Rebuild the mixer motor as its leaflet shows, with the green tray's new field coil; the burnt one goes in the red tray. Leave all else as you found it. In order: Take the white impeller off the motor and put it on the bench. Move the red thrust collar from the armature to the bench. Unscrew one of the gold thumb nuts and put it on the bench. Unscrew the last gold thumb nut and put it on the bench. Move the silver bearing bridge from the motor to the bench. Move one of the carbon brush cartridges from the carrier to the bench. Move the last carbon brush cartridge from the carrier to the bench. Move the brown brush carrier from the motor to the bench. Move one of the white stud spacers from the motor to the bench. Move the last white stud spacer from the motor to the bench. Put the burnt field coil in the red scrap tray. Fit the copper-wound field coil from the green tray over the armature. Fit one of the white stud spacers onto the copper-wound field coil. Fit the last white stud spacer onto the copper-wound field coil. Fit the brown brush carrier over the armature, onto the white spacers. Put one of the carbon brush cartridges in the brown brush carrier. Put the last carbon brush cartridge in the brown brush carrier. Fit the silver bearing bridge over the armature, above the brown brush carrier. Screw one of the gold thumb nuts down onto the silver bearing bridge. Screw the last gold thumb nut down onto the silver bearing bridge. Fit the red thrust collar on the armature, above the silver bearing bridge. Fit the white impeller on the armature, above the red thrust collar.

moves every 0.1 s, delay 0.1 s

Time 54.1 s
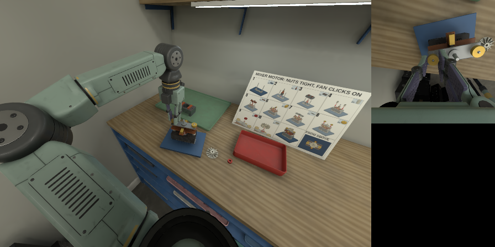C542 R490584352500600500593500464022e433539284 E503542

R500500500500440500500e500501500
R500500500500440500500e500498499
R500500500500441500500e500500500
R500500500500440500500e498505502
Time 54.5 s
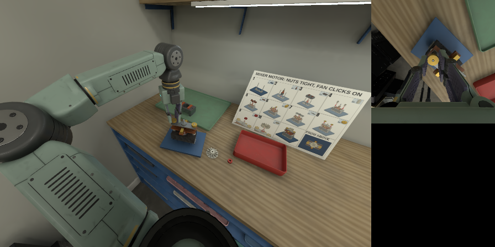C542 R490584352500600500587500550022e433539284 E503542

R500500500500441500500e500501501
R500500500500440500500e500501501
R500500500500440500500e502495498
R500499500500441500500e501495497
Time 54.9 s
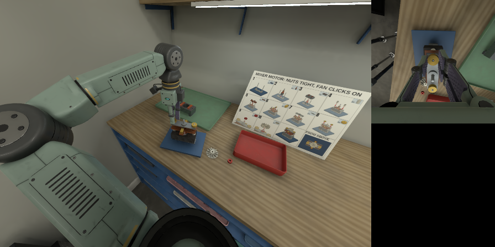C542 R490584352500600500516500599022e432539284 E503542

R500498500500446500500e502494498
R500498500500466500500
R500499500500487500500
hold
